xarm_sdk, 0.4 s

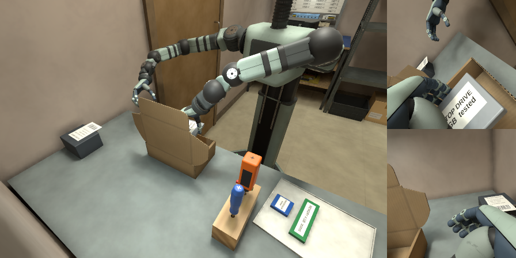R 589 -270 965, 6 86 -50, 100 -7 0, 60, tips 12 3 105, 18 75 106, 4 75 105, -11 76 102. L 568 7 952, 0 0 -100, -40 92 0, 73, tips 12 5 104, 18 -81 105, 3 -81 105, -10 -82 102. Base. Camera 927 461 1391, -51 -61 -61, -76 65 -2
right.set_servo_cartesian([588.6, -269.6, 965.5, -179.8, -59.7, 85.7])
right.set_gripper_position(633)
right.move_thumb(12.4, 2.6, 104.7)
right.move_index(17.7, 75.2, 105.7)
right.move_middle(3.6, 75.4, 105.2)
right.move_ring(-10.5, 75.7, 101.9)
left.set_servo_cartesian([568.5, 6.7, 952.4, -179.9, 0.2, -156.5])
left.set_gripper_position(771)
left.move_thumb(12.4, 4.5, 104.4)
left.move_index(18.3, -80.9, 105.1)
left.move_middle(3.5, -81.5, 104.8)
left.move_ring(-10.4, -81.8, 102.2)
base.move(0.0, 0.0, 0.0)

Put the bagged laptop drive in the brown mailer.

right.set_servo_cartesian([588.4, -269.6, 965.6, -179.9, -59.7, 85.8])
right.move_index(17.7, 75.4, 105.7)
right.move_middle(3.6, 75.6, 105.2)
right.move_ring(-10.5, 75.9, 101.9)
left.set_servo_cartesian([593.9, -59.7, 900.5, -179.5, 0.1, -162.8])
left.set_gripper_position(618)
left.move_thumb(12.7, -16.5, 105.9)
left.move_index(18.1, -68.1, 106.0)
left.move_middle(3.0, -74.7, 104.8)
left.move_ring(-10.4, -78.6, 102.4)
